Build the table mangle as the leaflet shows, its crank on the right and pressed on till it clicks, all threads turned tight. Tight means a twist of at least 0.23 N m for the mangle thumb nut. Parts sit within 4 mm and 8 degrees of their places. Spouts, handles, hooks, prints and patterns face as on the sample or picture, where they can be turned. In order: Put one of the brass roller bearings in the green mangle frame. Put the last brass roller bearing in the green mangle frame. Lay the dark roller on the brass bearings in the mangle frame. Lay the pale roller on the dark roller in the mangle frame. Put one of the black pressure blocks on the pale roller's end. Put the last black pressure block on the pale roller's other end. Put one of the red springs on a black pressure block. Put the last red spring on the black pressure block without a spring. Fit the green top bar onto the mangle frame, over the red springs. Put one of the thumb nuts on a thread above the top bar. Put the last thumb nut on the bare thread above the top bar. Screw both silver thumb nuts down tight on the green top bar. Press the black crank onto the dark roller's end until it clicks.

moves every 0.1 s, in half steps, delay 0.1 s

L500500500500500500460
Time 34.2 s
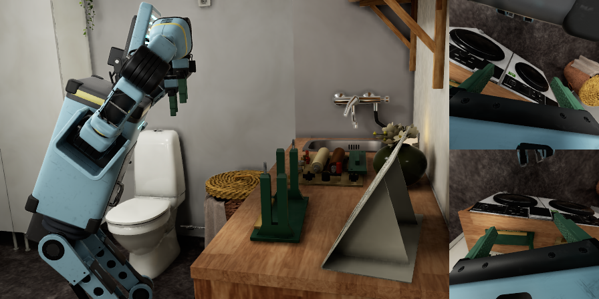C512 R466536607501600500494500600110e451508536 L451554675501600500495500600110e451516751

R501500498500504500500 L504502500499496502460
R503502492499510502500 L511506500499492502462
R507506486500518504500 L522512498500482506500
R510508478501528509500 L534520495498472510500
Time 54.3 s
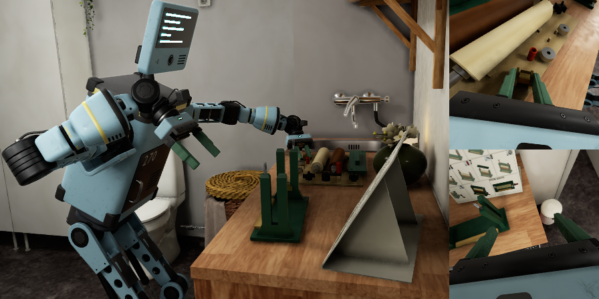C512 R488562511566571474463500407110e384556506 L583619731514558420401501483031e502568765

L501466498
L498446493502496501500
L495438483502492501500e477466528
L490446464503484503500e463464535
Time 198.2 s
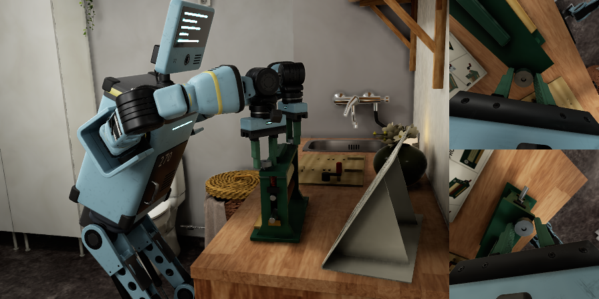C512 R523573533501600501420501441039e450531510 L553574604501600500456500590039e532538676

R502500501501394498500 L500500500500394500500e497488503
R500498500501394498500 L500500500500394500500
R500498500501394498500 L500496500500394500500
R500502500500394500500 L500504500499392502500
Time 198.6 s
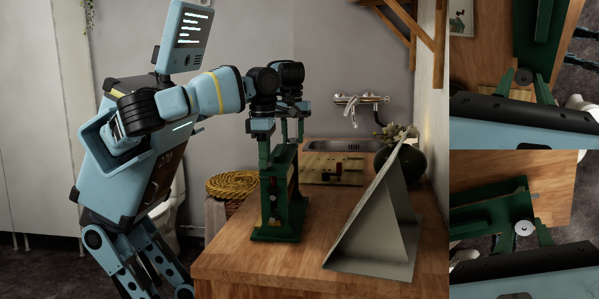C512 R523573533501600501487501401039e451533510 L553573604501600500405501531039e532536676

R500502500500394500500 L500500500500394500500
R500500500501392498500 L500500500500392500500
R500500500501392498500e499508497 L500500500500392500500
R500500500501394498500 L500500500500394500500
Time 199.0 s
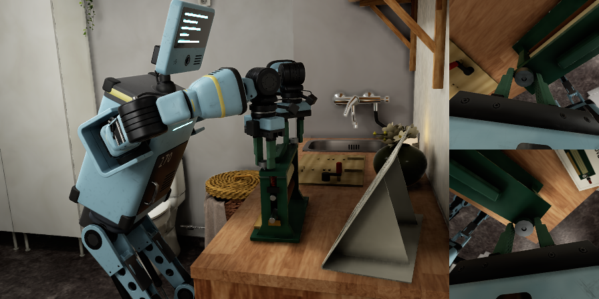C512 R523573533500600501562500422039e452536509 L553574604501600500412501452039e531535676

R500500500501394498500 L500500500500394500500e494484504
R500500500500394500500 L500500500500394500500
R500500500500394500500e500502500 L500500500500394500500
R500500500501392498500 L500500500500392500500
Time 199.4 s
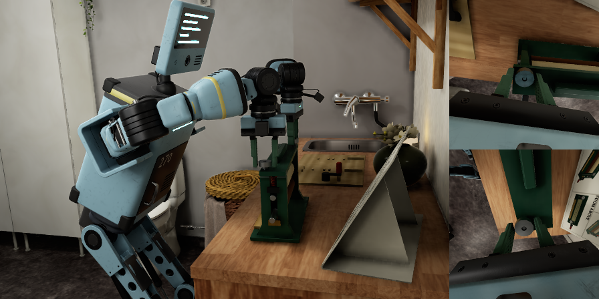C512 R523573533500600501600500491039e452538509 L553574604501600500473500404039e530532677

R500500500501394498500 L500500500500394500500
R500500500500394500500 L500500500500394500500
R500500500500394500500e502502501 L500500500499394502500
R500500500501394498500 L500500500500394500500
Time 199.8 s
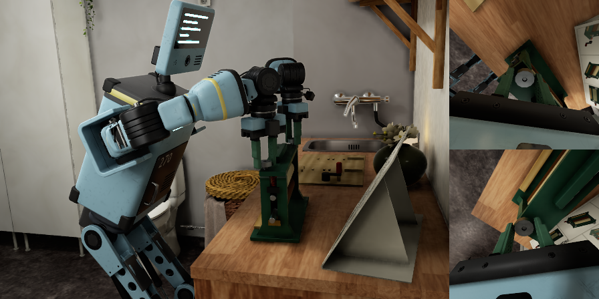C512 R523573533500600501576499565039e453539509 L553574604501600500551500414039e530530677

R500500500501416498500 L500500500500416500500
R500500500500460500500 L498500499500460500500
hold
hold
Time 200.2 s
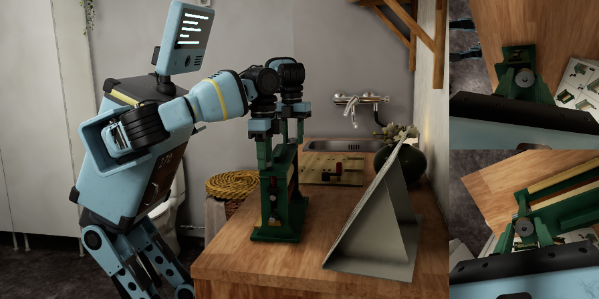C512 R523573533500600501537499593039e453540509 L552574604501600500585499447039e529528677

R500500500500500500487 L502500501500500500487
hold
hold
hold
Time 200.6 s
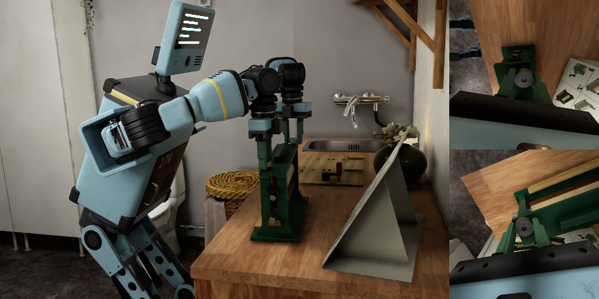C512 R523573533500600501537499593032e453540509 L553574604501600500585499447033e529528677

R500500500500508500493 L497500501500508500500
R500500500500546500500 L497500501500546500492
R500500500500586500500 L497500501500586500500
R500500500499604502500e494492500 L497500501500606500500
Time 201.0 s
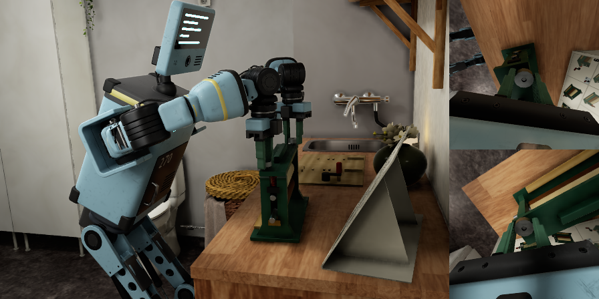C512 R523573533500600501558499582032e453540509 L553574604501600500571499429032e529529677

R500500500499608502500 L497500501500610500500
R500500500499608502500 L497500501500610500500
R500500500497606501500e499492502 L497500501500610500500
R499500502498608499500 L497500501500610500500
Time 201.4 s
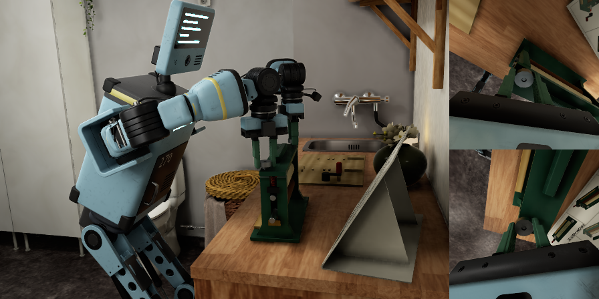C512 R523573533500600501599499514031e453539509 L553574604500600500497500400032e530531677

R499500502499606502500e495486502 L497500501500608500500
R499500502499606502500 L497500501501610498500
R501500503499608502500 L497500501501610498500
R502500501499608502500 L497500501500610500500
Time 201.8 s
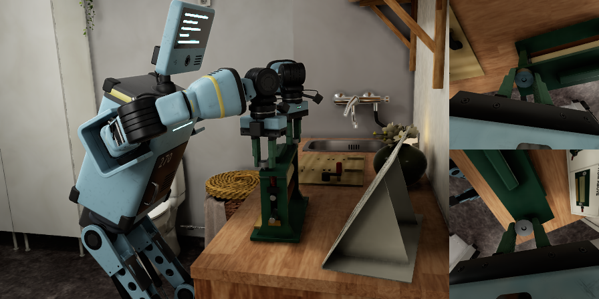C512 R523574533501600501579500439031e451536509 L553574604501600500425500434032e531534676

R502500501499608502500e499488504 L497498501500610500500e501504503
R502500501499608502500 L497498501501610498500
R502500501499608502500 L499498502501610498500
R502500501499608502500 L499498502500610500500
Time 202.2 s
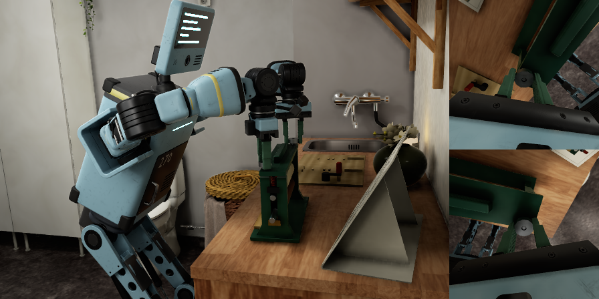C512 R523574533501600501509501400031e451534509 L553574604500600500400500509032e532535676

R502500501499608502500e499488504 L499498502501610498500
R503500499499608502500 L499498502499610497500
R503500499499606502500 L499498502498610499500
R503500499499608502500e498486506 L499498502498610499500
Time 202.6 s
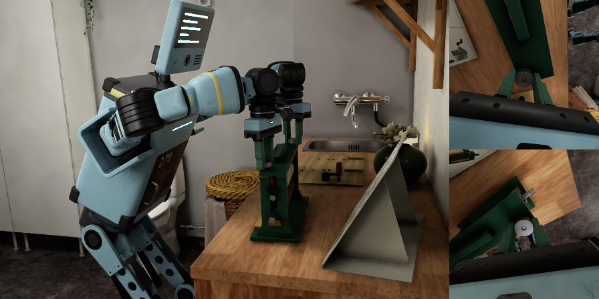C512 R523574533501600501434501425031e451533510 L553574604500600500439500579032e532537676

R501500498499608502500 L499498502498608499500
R501500498499608502500 L499498502498608499500
R501500498501608503500 L499498502498610499500
R501500498501608503500e500484506 L499498502498610499500
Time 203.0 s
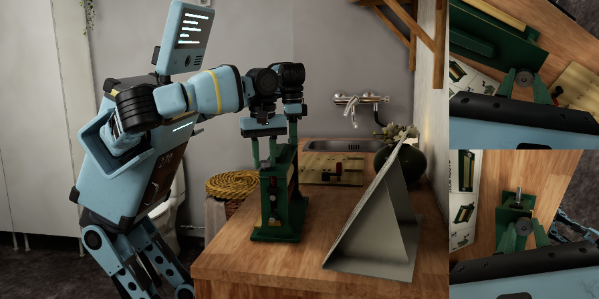C512 R523574534501600501400501496031e450530510 L553574604500600500515500599032e532539675

R501500498501606503500 L499498502500610500500
R501500498501608503500 L499498502500610500500
R499500497501600503500 L500498500500602500500
R498500499501564503500 L499498502500564500500
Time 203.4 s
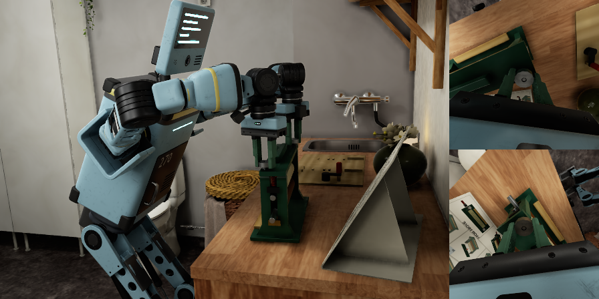C512 R524574533502600500428501569031e449528511 L553574604500600500582500557032e533540675

L499498502500524500500
L499498502500504500500
hold
R498500499501500503510 L500498500500500500510
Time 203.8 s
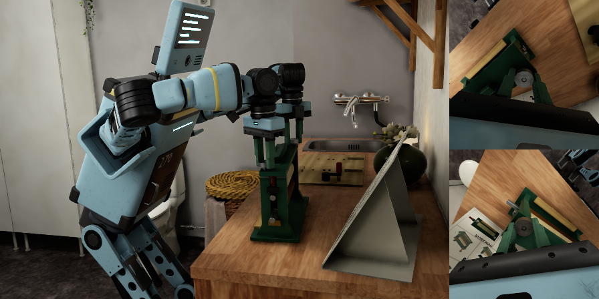C512 R524574533502600500442501582031e449527512 L553574604500600500592500540032e533541675

R498500499501500503508 L500498500500500500506
hold
hold
R500500500500492500500 L500502500500492500500
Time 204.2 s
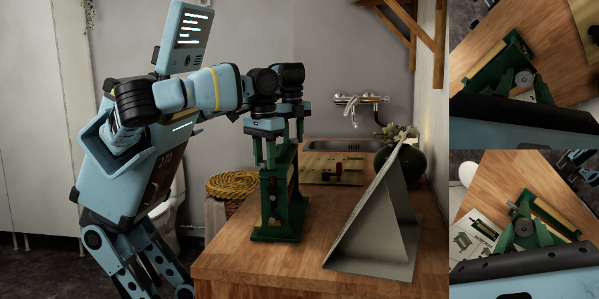C512 R523574533501600500442500582039e449527512 L553574604500600500592500540038e533541675

R500500500500454500500e500500500 L500500500500454500500
R500500500500412500500 L500500500500412500500
R500500500500394500500 L500500500500394500500e499490502
R500500500500392500500 L500500500500392500500
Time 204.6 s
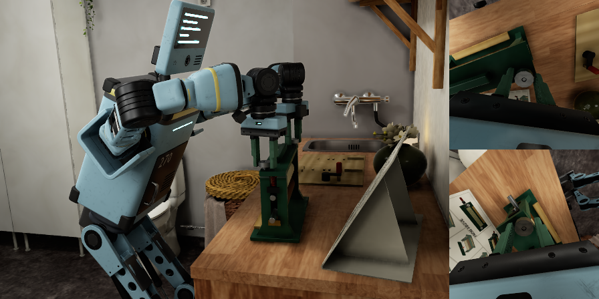C512 R523574533500600500413500549039e450527512 L553574604501600500566499576038e533540675

R500500500501392498500 L500500500499392502500
R500502500501392498500 L500502500499390502500
R501500498501392498500e503506499 L500500500500390500500
R500500500500390500500 L500498500500392500500
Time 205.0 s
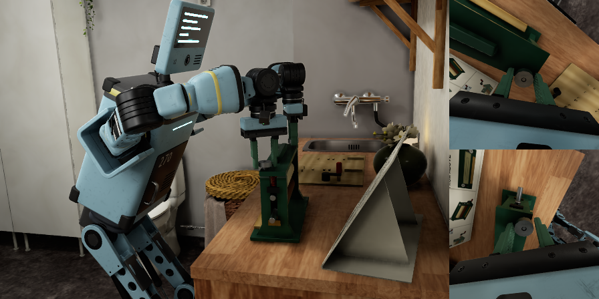C512 R523574533501600501405501470039e450531510 L553574604500600500489500599038e532539676

R500498500500390500500 L500500500500392500500e497488503
R500498500501392498500 L500500500500392500500
R500500500501392498500 L500500500500392500500
R500500500501392498500e503504499 L500498500500392500500
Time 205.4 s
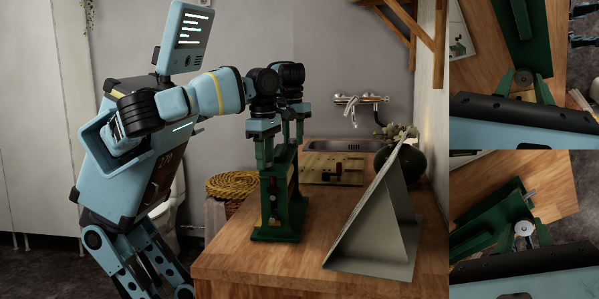C512 R523574533501600501457501410039e451533510 L553574604501600500420500560038e532537676

R500502500500390500500 L500500500500390500500
R500500500500390500500 L499500502500390500500
R500502500501392498500 L500502500500390500500
R500500500501392498500 L500500500498390499500
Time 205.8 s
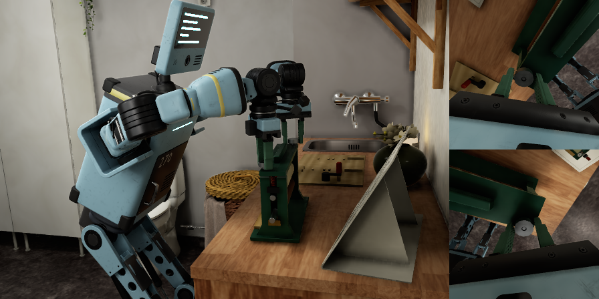C512 R523574533500600501537501407039e452535509 L553574604501600500402501482038e532535676

R500500500500390500500e502502501 L498500499498392499500
R500500500500390500500 L500500500499392502500
R500500500501392498500 L500500500499392502500
R500500500501392498500 L500500500500392500500
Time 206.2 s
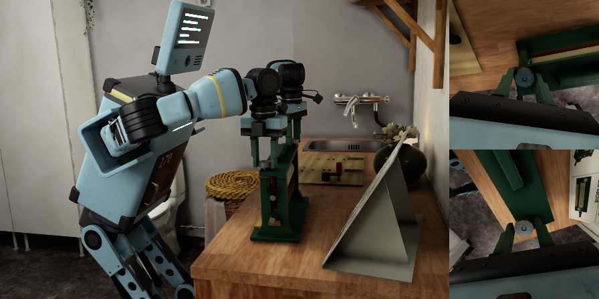C512 R523574533500600501594500465039e452536509 L553574604500600500447500415038e531534677

R500500500501392498500 L500500500500392500500
R500500500500390500500e503504499 L500500500500390500500e494484500
R500500500500392500500 L500500500501390503500
R500500500501392498500 L500498500499392502500
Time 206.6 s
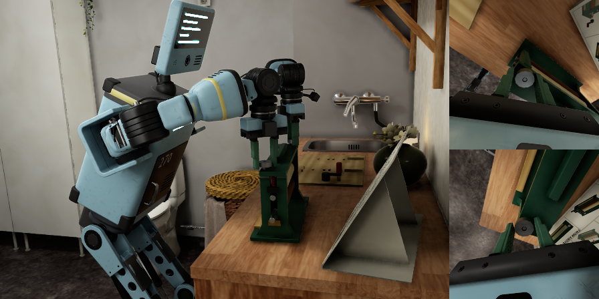C512 R523574533500600501590499544039e453539509 L553574604501600500525500403038e530531677

R500502500501392498500 L500502500500392500500
R500500500500392500500e502502501 L500500500500392500500
R500500500500392500500 L498500499500392500500
R500498500501398498500 L499500502500400500500
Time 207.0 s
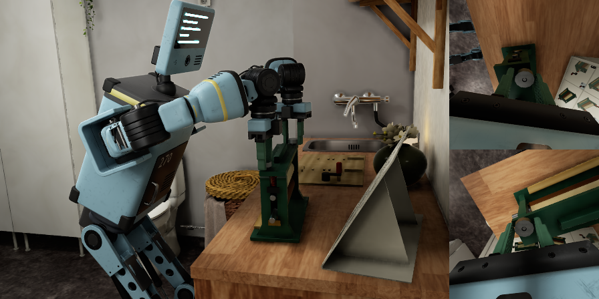C512 R523574533500600501528499596039e453540508 L553574604501600500588499453038e529529677

R500500500500438500500 L500500500500438500500
R500500500500478500500 L502500501500478500500
L500500500499496502500
R500500500
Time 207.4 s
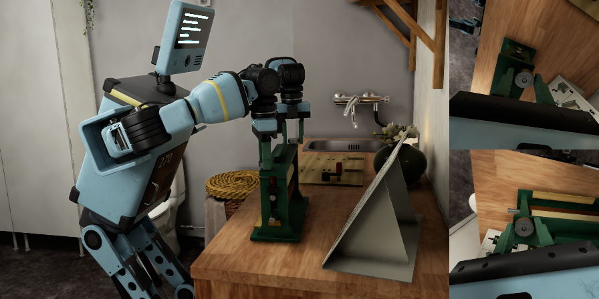C512 R523574533500600501490499600039e454541508 L553574604501600500599499489038e528527677

hold
R500500500500500500487 L500500500500500500487
hold
hold
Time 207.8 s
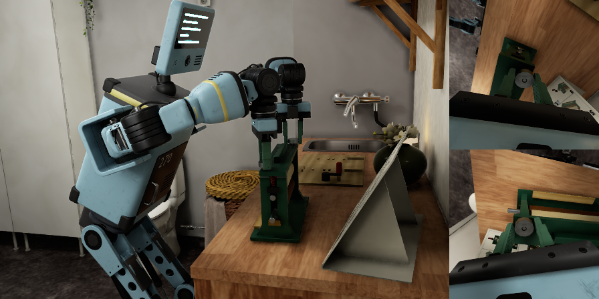C512 R523574533500600501490499600033e453542508 L553574604501600500599499490031e529527677

hold
R500500500500508500500 L498500499500508500500
R500500500500546500492 L498500499500546500494
R500500500499586502500e496492500 L498500499500588500500
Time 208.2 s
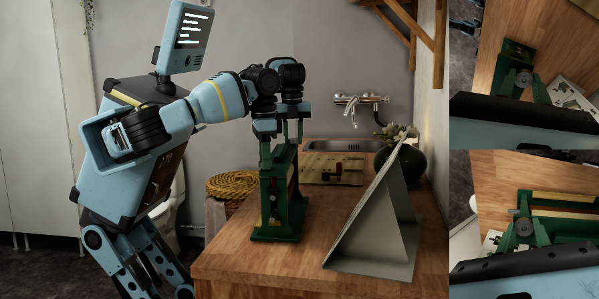C512 R523574533501600501497499600033e453542508 L553574604501600500599499483031e529527677

R500500500499606502500 L498500499500608500500
R500500500499608502500 L498500499500610500500
R500500500499608502500e497488501 L496500499501610498500e503508499
R500500500499610502500 L496500500501610498500
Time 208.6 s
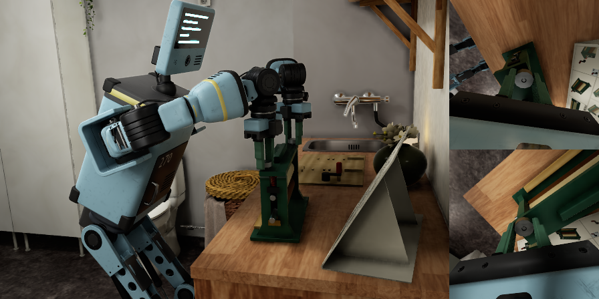C512 R523574533501600501568499573033e453540508 L553574604500600500558500419031e530530677

R500500500499610502500 L496500500500610500500
R500500500499610502500 L496498500500612500500
R500500500499608502500e497486503 L496498500500610500500
R500500500499608502500 L496498500500610500500
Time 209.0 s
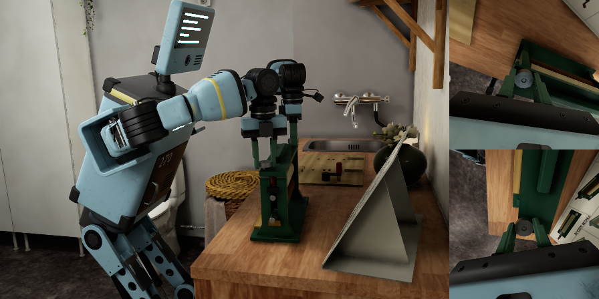C512 R523574533501600501600499499033e452539508 L553574604500600500480500402031e531532676

R500500500499608504500 L495498502498610499500
R500500500499608504500 L497498503498610499500
R500500500499610502500 L497498503500610500500
R500500500501608503500e499488504 L497498503500610500500e503504503
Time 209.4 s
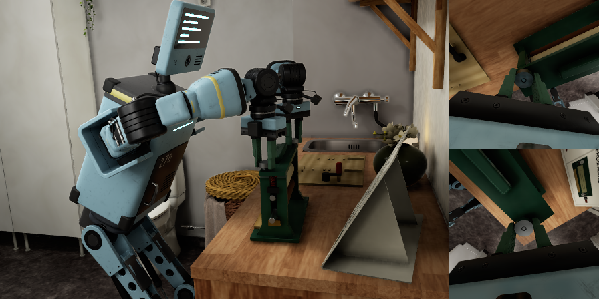C512 R523574533501600501568500427033e451536509 L553574604501600500415500448031e531535676

R500500500501610503500 L497498503500612500500
R500500500501610503500 L499498504500610500500
R500500500501608503500 L499498504500610500500
R500500500501608503500e499488504 L499498504500610500500
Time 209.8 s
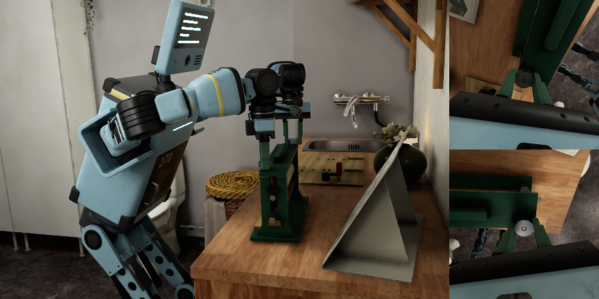C512 R523574533501600500492500400033e451534509 L553574604500600500404500527031e532536676

R500500500501610503500 L499498504500610500500
R500500500502610501500 L500498504499610497500
R500500500500610500500e497488503 L501498503498610499500
R500500500500610500500 L501498503499612497500
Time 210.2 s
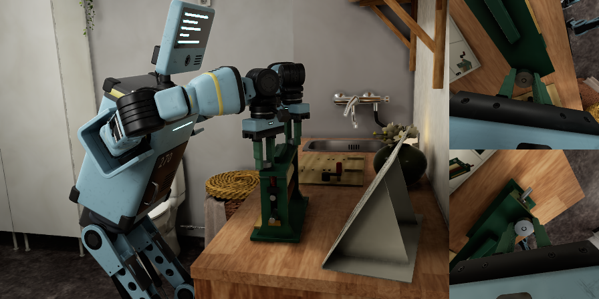C512 R523574533501600501422501438033e451532510 L552574604500600500454500589031e532538676

R500500500500608500500 L501498503499610497500
R500500500499608502500e498486506 L501498503498608499500
R500500500501608503500 L502498501498608499500
R500500500501610503500 L502498501498610499500
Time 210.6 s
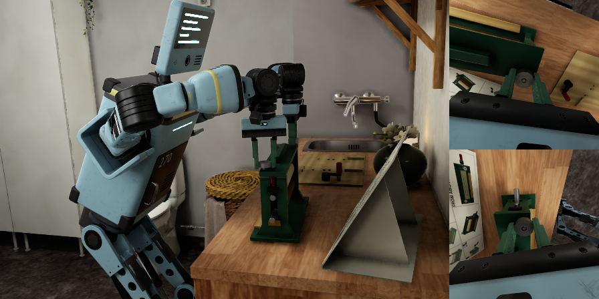C512 R523574533501600501401501515033e450530511 L552575604500600500535500594031e533540676

R500500500499610502500 L500498500498610499500
R500500500499602502500e498484506 L500498500498602499500
R500500500501564503500 L500498500498564499500
hold
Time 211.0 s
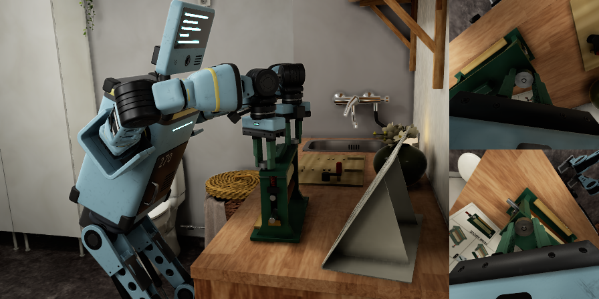C512 R523574533501600500439501579033e449527511 L553575604500600501590500544031e533541675

hold
L501498498498500499500
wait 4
R500500500501500503510 L501498498498500499510
R500500500501500503506 L501498498498500499508
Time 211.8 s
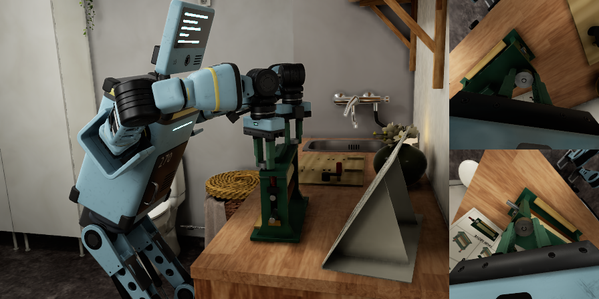C512 R523574533501600500442500581033e449527512 L553575604500600501592500540031e533541675

hold
hold
R500500500500476500500 L499502502500476500500
R500500500501432498500 L499500502500432500500
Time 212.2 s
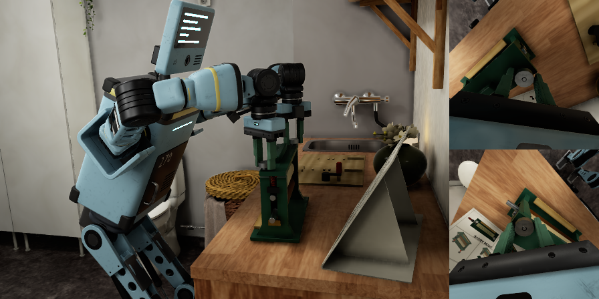C512 R523574533500600501442500581039e450527512 L553574604501600500592500540039e533541675

R500500500501402498500 L500500500500402500500
R498500499500392500500e501506498 L498500499499392502500e497488501
R500500500500390500500 L498500499499390502500
R500500500501392498500 L500500500500390500500
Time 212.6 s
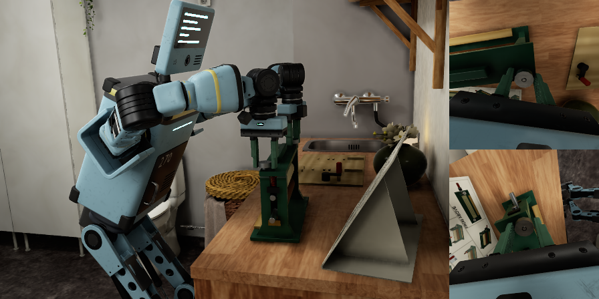C512 R523574533500600501405500530039e450529511 L552574604501600500549500587039e533540676

R500500500501390498500 L500500500500390500500
R500500500501392498500 L500500500499392502500
R500500500498392499500e503506499 L500500500499392502500
R500500500498392499500 L500500500500392500500
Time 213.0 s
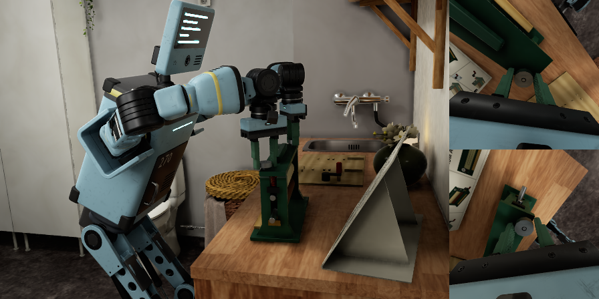C512 R523574533501600501413501451039e451532510 L552574604501600500469500595039e532538676

R500500500501392498500 L500500500500392500500
R501502498501392498500 L500500500500392500500
R500500500500390500500e503506499 L500500500500390500500
R499500502500390500500 L500500500500390500500
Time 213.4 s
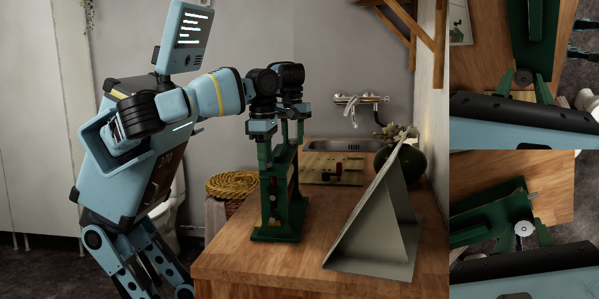C512 R523574533501600501476501403039e451534509 L553574604501600500410501543039e532537676

R500500500501390498500 L500500500499390502500
R500502500501392498500 L500502500499392502500
R500500500500392500500e500502500 L500500500500392500500
R500500500500390500500 L500498500500390500500
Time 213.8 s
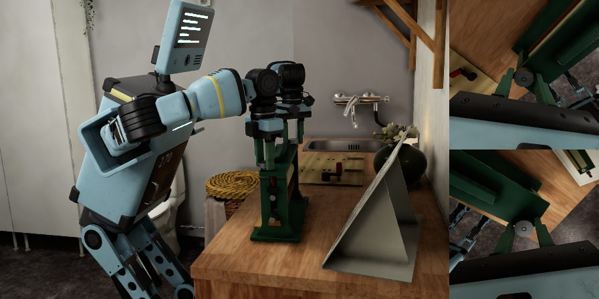C512 R523574533501600501556500417039e452536509 L552575604500600500407500463039e532535676

R500498500500390500500 L500498500500390500500
R500500500501390498500 L500500500500390500500e495484502
R500500500501392498500 L500502500500392500500
R500500500500392500500 L500500500500392500500
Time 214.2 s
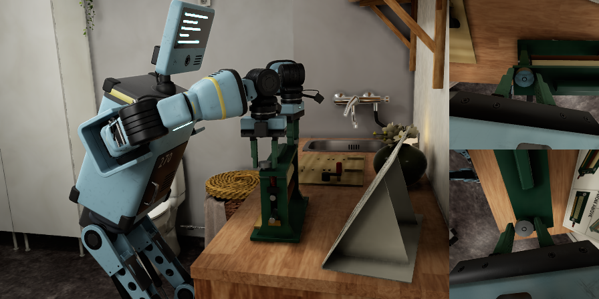C512 R523574533501600501599499485039e452538509 L553574604501600500465500406039e531533677

R500500500500392500500e500502500 L500500500499392502500
R500500500501392498500 L500500500499392502500
R500500500501392498500 L499500502500392500500
R500500500500390500500 L500498500500390500500
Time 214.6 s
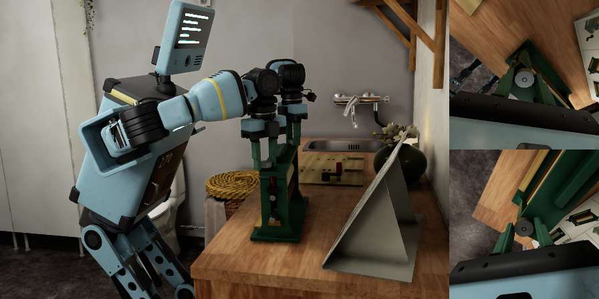C512 R523574533501600501579499562039e452539509 L553574604500600500544499410039e530531677

R500500500500392500500 L500500500500392500500
R500500500500390500500e500500500 L500500500499390502500
R500500500500416500500 L500500500501416503500
R500498500501460498500 L500500500500460500500
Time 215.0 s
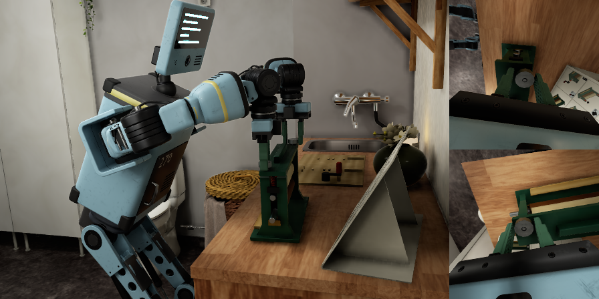C512 R523574533500600501508499600039e453541508 L553574604501600500596499472039e529528677

hold
L502500501500500500500
L500500500
R500500500500500500487 L498500499500500500487
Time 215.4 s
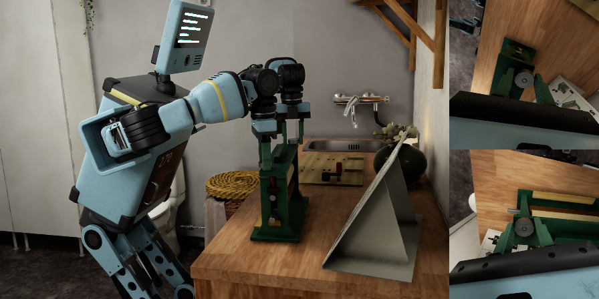C512 R523574533501600501490499600039e453541508 L553574604501600500599499489039e529527677

hold
hold
hold
R500500500500524500500 L498500499500526500500
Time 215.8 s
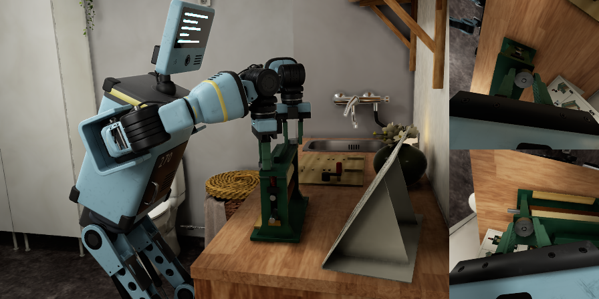C512 R523574533501600501490499600033e453541508 L553574604501600500599499490033e529527677

R500500500499568502492 L498500499500568500492
R500500500499600502500 L498500499500598500500
R500500500499608502500 L498500499500610500500
R500500500499610502500e497486503 L498498499500612500500
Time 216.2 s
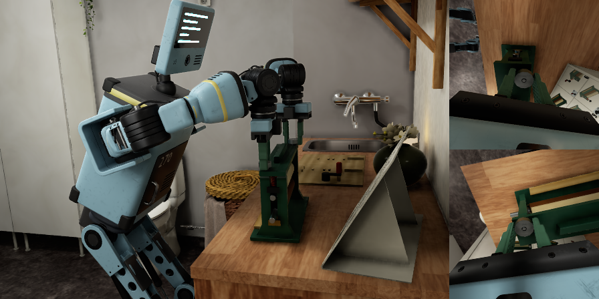C512 R523574533501600501533499594033e453541508 L553574604501600500586499449032e530529677

R500500500499610502500 L497498501500612500500e503506499
R500500500499610502500 L497498501500612500500
R500500500499610502500 L496498500501612498500
R500500500499610504500 L496498500501612498500
